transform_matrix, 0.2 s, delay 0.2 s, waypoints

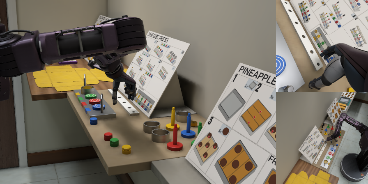R 514 -146 64, 0 0 -100, 100 -5 0, 68, tips 13 -1 105, 20 80 105, 6 80 105, -9 34 55, -18 32 50. Base. Camera -443 -1050 463, 73 63 -27, 66 -75 1
matrix: 0.051 0.999 0.003 0.514 0.999 -0.051 0.003 -0.146 0.003 0.003 -1.000 0.064; gripper: 0.068; thumb: 0.013 -0.001 0.105; index: 0.020 0.080 0.105; middle: 0.006 0.080 0.105; ring: -0.009 0.034 0.055; little: -0.018 0.032 0.050
base: 0.000 0.000 0.000

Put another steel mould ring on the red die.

matrix: -0.034 0.999 -0.004 0.487 0.999 0.034 -0.002 -0.252 -0.002 -0.004 -1.000 0.064; thumb: 0.012 -0.001 0.105; middle: 0.006 0.081 0.105; little: -0.018 0.032 0.049
